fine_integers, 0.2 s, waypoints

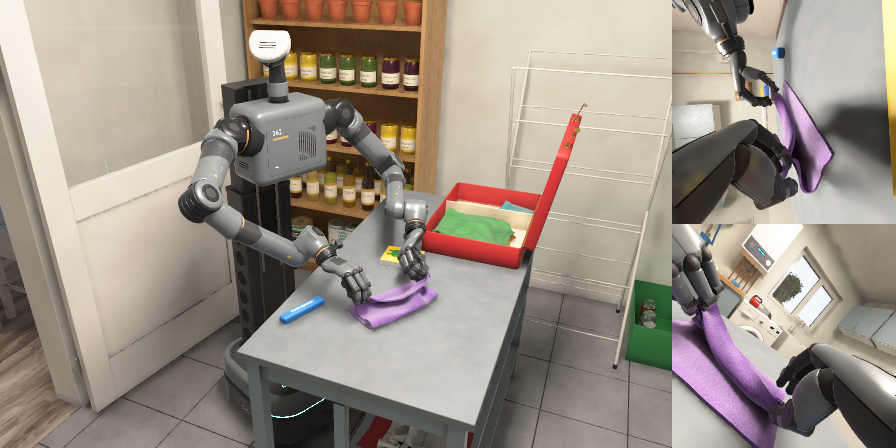R 565 -118 851, 49 1 -87, 87 4 49, 26, tips 17 26 124, 25 68 125, 6 68 124, -14 68 121. L 601 99 856, 79 -6 -62, 1 100 -9, 17, tips 17 -30 124, 25 -64 124, 6 -63 124, -14 -62 121. Base. Camera 1565 -1035 1748, -69 58 -44, 65 76 -2
56471,-11829,85144,18950,19736,5043,2602,1704,2557,12368,2545,6818,12471,560,6799,12450,-1449,6836,12097,60069,9920,85623,-320,22365,-1026,1727,1732,-2983,12357,2505,-6398,12445,560,-6322,12409,-1389,-6170,12096,0,0,0

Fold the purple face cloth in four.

55462,-11645,86391,19198,19968,4711,3667,1700,1904,12365,2617,7460,12473,560,7461,12452,-1516,7367,12100,58680,10910,86466,-306,22393,-1039,2710,1690,-2422,12375,2534,-6905,12482,560,-6899,12427,-1425,-7012,12097,-1,1,-2
